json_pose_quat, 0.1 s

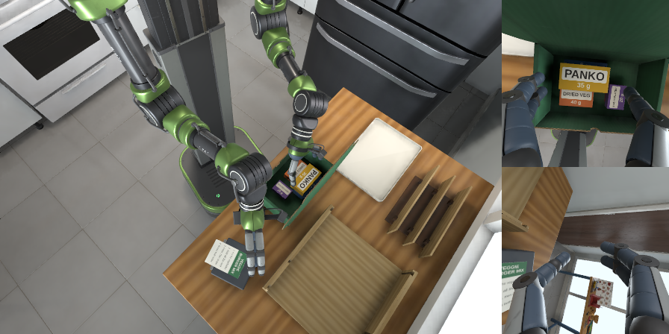R 638 -216 263, 81 -45 -38, 33 -19 92, 45, tips 0 -32 146, 12 30 147, -12 30 147. L 468 101 122, 36 10 -93, 26 -97 0, 116, tips 0 67 145, 12 -66 147, -12 -65 147. Base. Camera 681 -261 993, -33 22 -92, 55 84 0
{"right": {"position": [0.638, -0.216, 0.263], "rotation": [0.479, 0.716, 0.422, 0.283], "gripper": 0.045, "thumb": [0.000, -0.032, 0.146], "index": [0.012, 0.030, 0.147], "middle": [-0.012, 0.030, 0.147]}, "left": {"position": [0.468, 0.101, 0.122], "rotation": [0.024, -0.973, -0.129, -0.190], "gripper": 0.116, "thumb": [0.000, 0.067, 0.145], "index": [0.012, -0.066, 0.147], "middle": [-0.012, -0.065, 0.147]}, "base": [0.000, 0.000, 0.000]}

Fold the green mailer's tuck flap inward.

{"right": {"rotation": [0.478, 0.717, 0.422, 0.282], "gripper": 0.046, "thumb": [0.000, -0.031, 0.146], "index": [0.012, 0.031, 0.147], "middle": [-0.012, 0.031, 0.147]}, "left": {"position": [0.458, 0.099, 0.134], "rotation": [0.024, -0.973, -0.129, -0.189], "middle": [-0.012, -0.066, 0.147]}}
